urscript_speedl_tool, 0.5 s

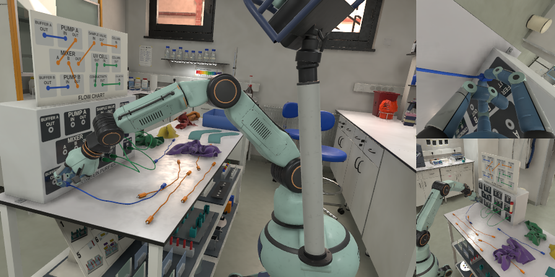R -419 390 796, -60 78 17, -75 -63 20, 18, tips 0 28 102, 11 0 142, -12 0 142. Base. Camera 455, 2 25 97, 100 -8 0

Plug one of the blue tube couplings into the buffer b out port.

speedl(in_tool([0.001, 0.010, 0.005, 0.19, 0.02, 0.01]), a=5)
rq_move(248)
set_thumb([0.000, 0.000, 0.000])
set_index([0.000, 0.000, 0.000])
set_middle([0.000, 0.000, 0.000])
set_base([0.000, 0.000, 0.000])
